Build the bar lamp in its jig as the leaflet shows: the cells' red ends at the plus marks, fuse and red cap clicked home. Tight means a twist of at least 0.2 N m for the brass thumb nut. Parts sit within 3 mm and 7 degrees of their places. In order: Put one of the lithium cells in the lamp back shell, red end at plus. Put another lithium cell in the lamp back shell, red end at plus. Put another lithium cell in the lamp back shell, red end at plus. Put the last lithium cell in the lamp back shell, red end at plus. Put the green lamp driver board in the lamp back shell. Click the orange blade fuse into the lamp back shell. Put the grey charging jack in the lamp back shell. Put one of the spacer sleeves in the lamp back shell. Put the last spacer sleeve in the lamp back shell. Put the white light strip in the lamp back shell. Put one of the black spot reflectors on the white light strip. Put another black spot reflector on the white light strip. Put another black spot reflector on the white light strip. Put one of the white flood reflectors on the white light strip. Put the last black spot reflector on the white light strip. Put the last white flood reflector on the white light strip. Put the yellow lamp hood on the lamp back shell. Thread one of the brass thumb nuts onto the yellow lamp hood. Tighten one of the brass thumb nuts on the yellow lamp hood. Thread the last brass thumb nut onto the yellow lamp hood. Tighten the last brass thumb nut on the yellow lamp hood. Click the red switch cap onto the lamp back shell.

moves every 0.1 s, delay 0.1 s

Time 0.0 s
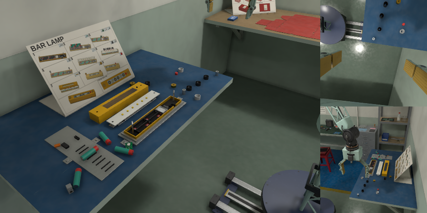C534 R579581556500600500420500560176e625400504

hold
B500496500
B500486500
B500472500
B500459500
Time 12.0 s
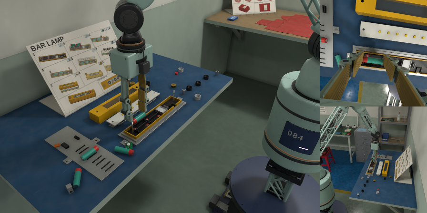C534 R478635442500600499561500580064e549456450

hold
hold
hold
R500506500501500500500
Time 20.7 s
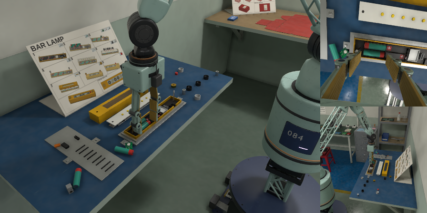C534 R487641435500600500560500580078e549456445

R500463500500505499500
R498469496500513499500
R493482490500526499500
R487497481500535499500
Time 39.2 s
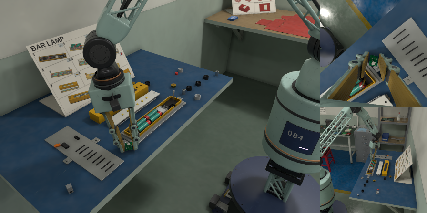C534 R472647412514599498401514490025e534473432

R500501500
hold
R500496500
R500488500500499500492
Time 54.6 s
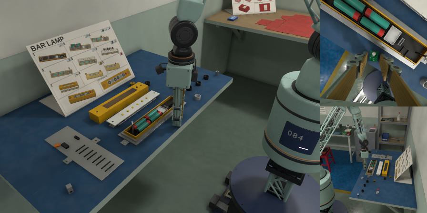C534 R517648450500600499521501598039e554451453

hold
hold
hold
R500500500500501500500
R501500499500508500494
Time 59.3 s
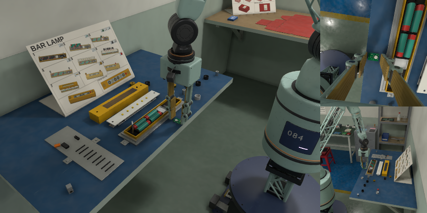C534 R517647450500600500420500560042e555451453

R500502500
hold
hold
R500500500500500500490
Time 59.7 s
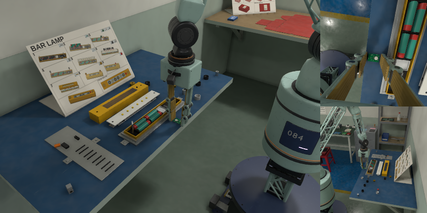C534 R518648450500600500420500560042e554451453

R500500500500500500487
hold
hold
R500498500
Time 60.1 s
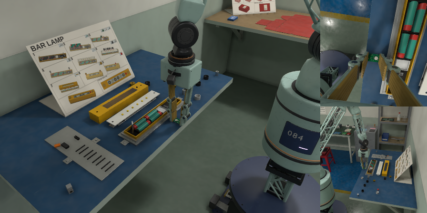C534 R518648450500600500420500560033e554451453

R499490501
R496481503500500500494
R485474513
R474474522
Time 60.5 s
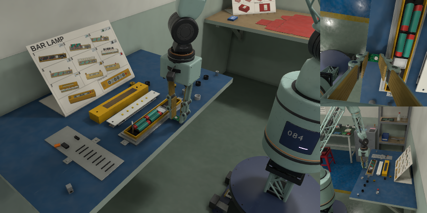C534 R517645450500600500420500560033e558449454

R468483527
R468494526
R478504518
R488509510
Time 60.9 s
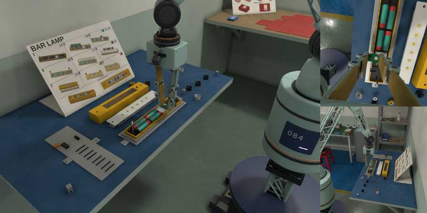C534 R504636461501600499420501560033e559447462

R495508504
hold
hold
hold
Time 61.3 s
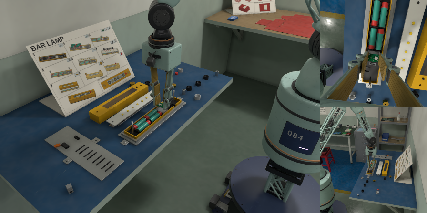C534 R501639464500600500420500561033e556450463

R499504500
R499507500
R500508500
R501507500
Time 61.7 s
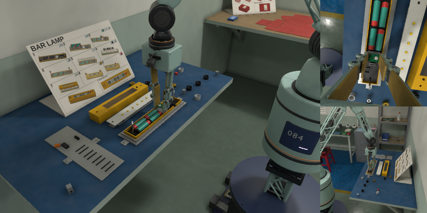C534 R501640464500600500420500560033e555451462

R500505500
hold
hold
R500500500500500500510
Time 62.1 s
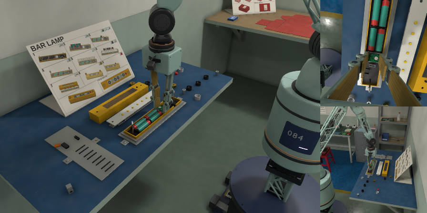C534 R501642464500600500420500560033e553452463

R500500500500500500509
hold
hold
R500498500
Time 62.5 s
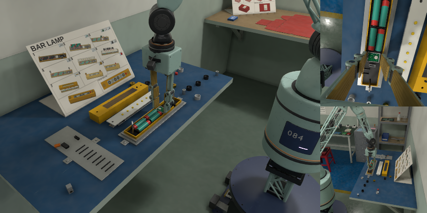C534 R501642464500600500420500560043e553452463

R498489499500502500500
R492480496500505500500
R473482486500508500500
R453490476500510500500
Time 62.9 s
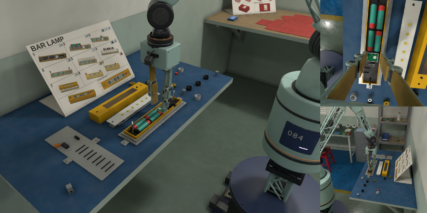C534 R498636462499600500424499565042e556449462

R442497470500510499500
R441499469500508500500
R439501469499506501500
R440502469499506502500
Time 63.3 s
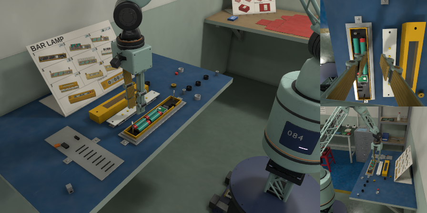C534 R474634449502600501433500574042e548456455

R440502469499507502500
R440503468499508502500
R440503469499508503500
R440504469499507503500
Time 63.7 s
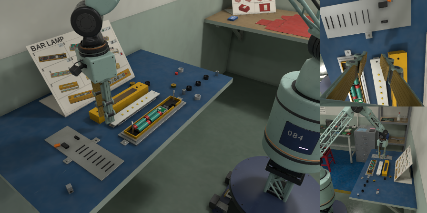C534 R451635438503600501441501581042e534469447

R441504469499506503500
R441505469499506503500
R445506472499507503500
R451507476499508503500
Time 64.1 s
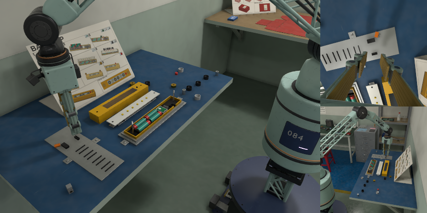C534 R422636423503600501451500587042e521487439

R464508481499507503500
R477509488499506504500
R489506495499504504500
hold
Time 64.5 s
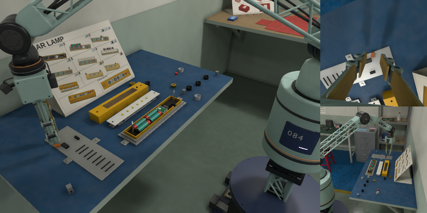C534 R409639416502600501460500592042e512503435

hold
R500500500499500501500
hold
R500501500500500500487
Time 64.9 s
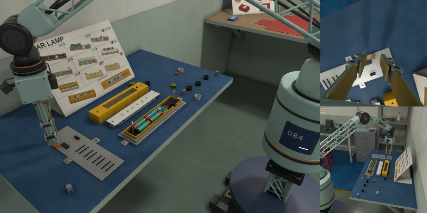C534 R408639416500600500460500592042e512502435

hold
hold
hold
hold
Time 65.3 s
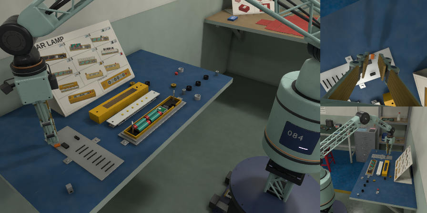C534 R408639416500600500460500592029e512502435

hold
R500501500
R500510500
R500519500499499500500
R500521500
R501515500500500501500
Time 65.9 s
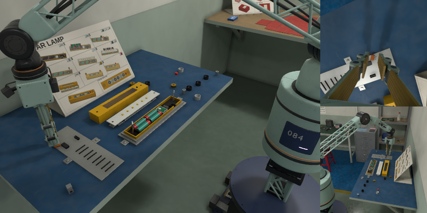C534 R408643416500600500460500592029e511504435

R501509500
hold
hold
hold
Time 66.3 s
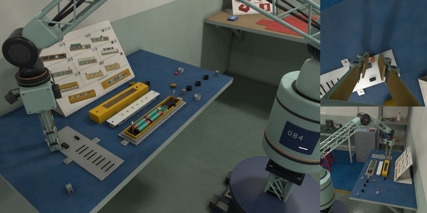C534 R409647416500600500460500591029e510506435

R500501500500500500490
R500501500500500500490
R500501500500500500490
R499501500500500500485
hold
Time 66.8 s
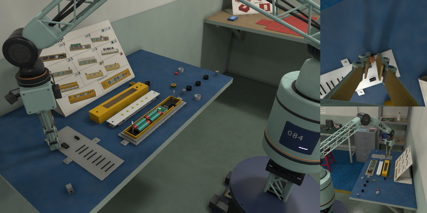C534 R409648416500600500460500592019e510506435

R500500500
R499499498
R497496494
R494496487
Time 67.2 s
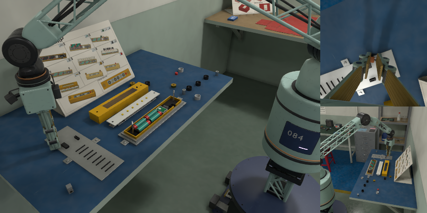C534 R408647415500600500460500592017e510506435

R490498481
R488501478500501500500
R490501480
R493503486
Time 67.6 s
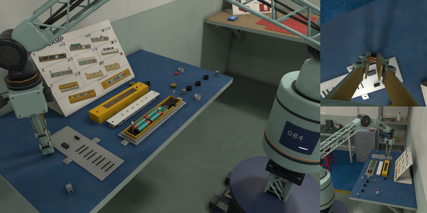C534 R405646409500600500460500592017e509511430

R496506493
R499507498
hold
hold
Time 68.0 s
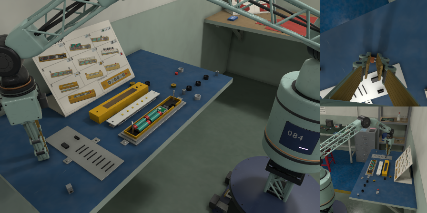C534 R403648404500600500461500592017e507515428

hold
R500500500500500500512
hold
hold
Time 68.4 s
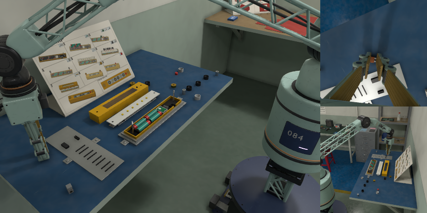C534 R403648404500600499461500592017e507514428

hold
hold
hold
R500499500
R500492500501499501500
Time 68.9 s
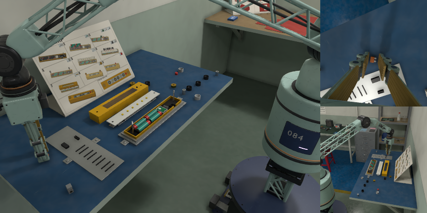C534 R403648404500600499461500592030e507514428

R500484500503496501500
R500484500510487503500
R499490500517477504500
R500493498522472504500
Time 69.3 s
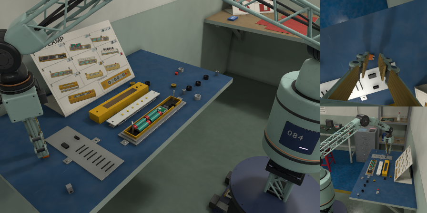C534 R402643405496600508448491585030e510511426

R501494499524472503500
R502494498525473501500
R502494498526474499500
R502495496527475497500
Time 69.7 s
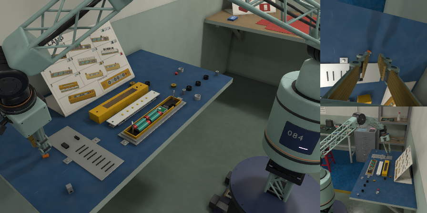C534 R403640404484592536419467549030e515509412

R502496496528475495500
R503496496529477493500
R503496496530479492500
R503497495531480491500
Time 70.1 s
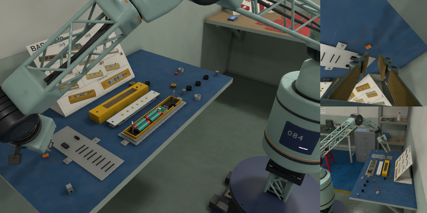C534 R404638403474575561406466503030e518514398

R503498495531481490500
R503498496530484489500
R502500496528487489500
R502504496520492492500
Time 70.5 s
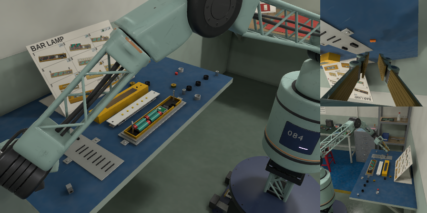C534 R405637401466551579406489467030e519526385

R502506497512496496500
R501504499
R501503499
hold
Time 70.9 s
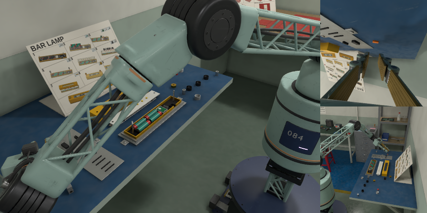C534 R406639400464541584408500461030e519536380

R500500500
R500501500
R500507500501501500500
R500514499
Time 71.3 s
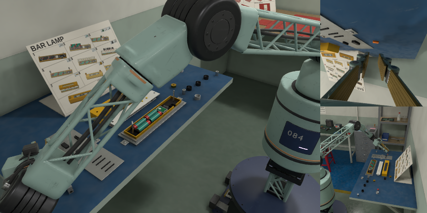C534 R406639400464541584408500461030e519536380

R499518499501501500500
R500516500
R500513500
R500510500500500500500
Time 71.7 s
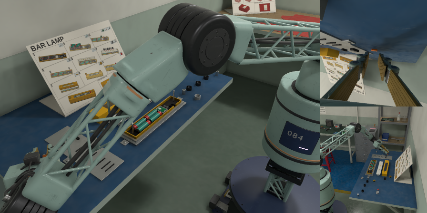C534 R406646400466540585407501462030e517543378

R500507500
hold
hold
hold
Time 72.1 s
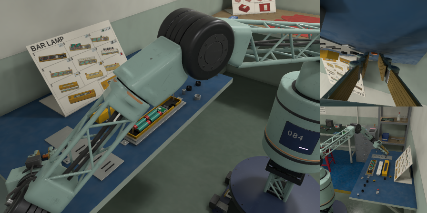C534 R406648400466540585407500462030e517546378

R500500500500500500479
hold
hold
hold
hold
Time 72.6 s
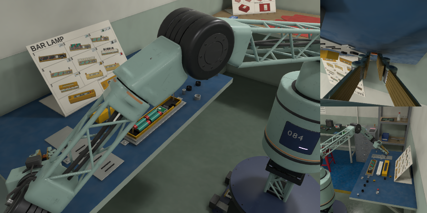C534 R406648400466540585407500462018e517546378

hold
R500495500496501500500
R502488501490502500500
R508483505483503499500
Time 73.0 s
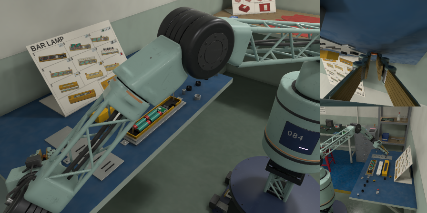C534 R406648400466541584407499463018e517544379

R515485511479505499500
R520486515476506498500
R522488517476507497500
R529488520477508496500
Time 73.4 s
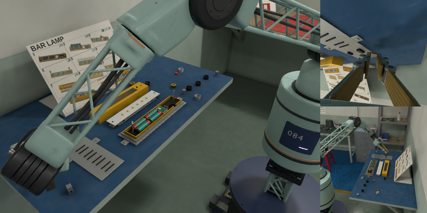C534 R412642404469561573406489468018e521519388

R534491525478508495500
R539492529477508495500
R545495533475509493500
R549496535474510492500
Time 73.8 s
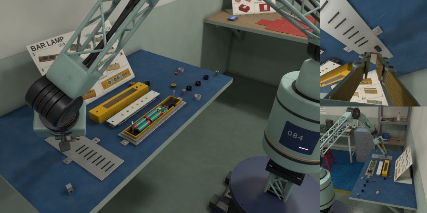C534 R424638412475579556403484480018e528492405

R546496534474511491500
R543496532474512490500
R542497531475512490500
R542497531476511491500
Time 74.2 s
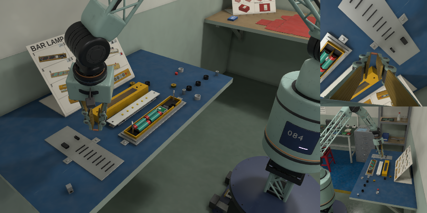C534 R444637426487595527401487498018e536471430

R544496533479512494500
R548496537483514499500
R549496537487514503500
R546497535490513504500
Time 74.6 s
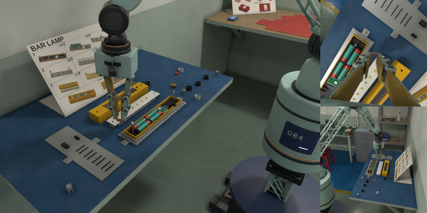C534 R463635440496600498402496519018e545459452

R543497532491512502500
R541498530492510501500
R542498530493508500500
R539500528494508500500
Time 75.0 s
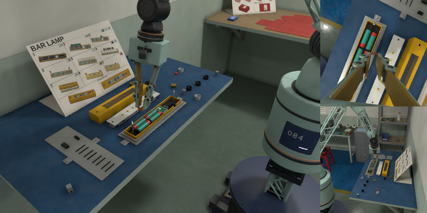C534 R485634457485597482409493540018e557449468

R535502526494508500500
R532505523493508500500
R528508519492509500500
R523510516492509501500
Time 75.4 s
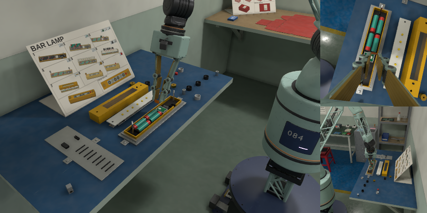C534 R501634468480595475415496552018e564445480

R517512512494506500500
R510514507497503500500
R504512503
R502506501
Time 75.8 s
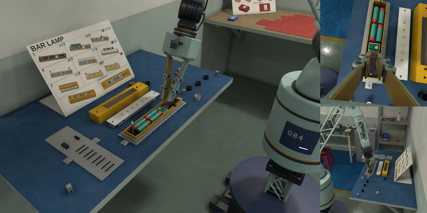C534 R509639474475591468420500560018e562448490

hold
hold
hold
R500502499
